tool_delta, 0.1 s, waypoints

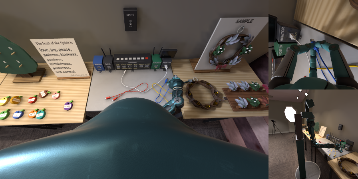R 306 634 388, 15 67 73, -13 74 -66, 5, tips 0 -6 150, 13 7 151, -11 6 151. Base. Head 1 64. Camera 687, 0 90 44, 100 0 0

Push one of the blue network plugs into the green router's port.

R500498500501501499495t500508496i482491489m517492490 E501500
